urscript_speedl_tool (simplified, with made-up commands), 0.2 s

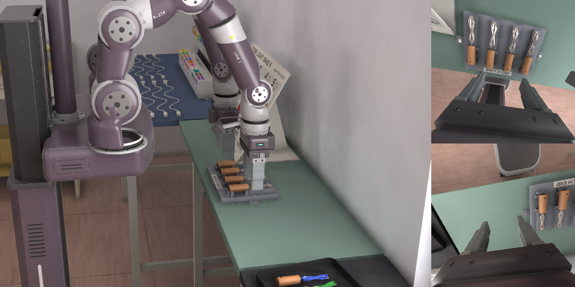R 93 620 1370, 0 100 0, -20 0 98, 60. L 28 610 1543, 0 100 -1, 19 -1 -98, 75. Base. Camera 722, 0 36 93, 100 0 0

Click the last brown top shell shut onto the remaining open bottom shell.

right: speedl(in_tool([0.000, 0.000, 0.000, 0.00, 0.00, 0.00]), a=5)
right: rq_move(93)
left: speedl(in_tool([-0.064, -0.046, -0.069, 0.02, 0.03, 0.00]), a=5)
left: rq_move(40)
set_base([0.000, 0.000, 0.00])
